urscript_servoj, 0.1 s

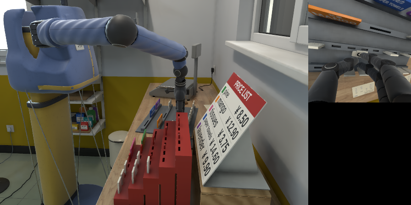R joints 94 29 -109 101 -60 6 66, 750 -22 82, -2 24 -97, -11 96 24, 1, tips 0 -14 177, 15 12 179, -15 7 178. Torso joints 836. Base. Camera 950 -1421 586, -23 92 -30, 97 24 -1
servoj([1.6455, 0.5056, -1.8949, 1.7648, -1.0519, 0.1039, 1.1487])
rq_move(253)
set_thumb([0.000, -0.014, 0.177])
set_index([0.015, 0.012, 0.179])
set_middle([-0.015, 0.007, 0.178])
set_torso([0.836])
set_base([0.000, 0.000, 0.0000])

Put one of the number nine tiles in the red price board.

servoj([1.6461, 0.5005, -1.8953, 1.7610, -1.0585, 0.1042, 1.1591])
rq_move(218)
set_thumb([0.000, -0.026, 0.177])
set_index([0.015, 0.025, 0.179])
set_middle([-0.015, 0.025, 0.178])
set_base([0.000, 0.000, 0.0001])
